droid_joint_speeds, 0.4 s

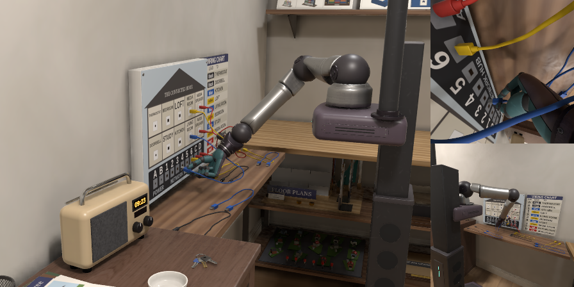R joints 59 93 47 93 21 5 57, 599 -7 103, 71 71 -5, -2 -4 -100, 1, tips 12 34 125, 17 56 126, 6 45 63, -10 43 55, -22 42 50. Torso joints 865. Base. Camera -43 1598 624, 31 -92 -24, -95 -33 1

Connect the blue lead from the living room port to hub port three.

[-0.17, -0.15, -0.15, -0.09, 0.22, 0.24, 0.30, 1.00, 0.000, 0.000, 0.000, 0.000, 0.000, 0.000, 0.000, 0.000, 0.000, 0.000, 0.000, 0.000, 0.000, 0.000, 0.000, 0.000, 0.000, 0.000, 0.000]
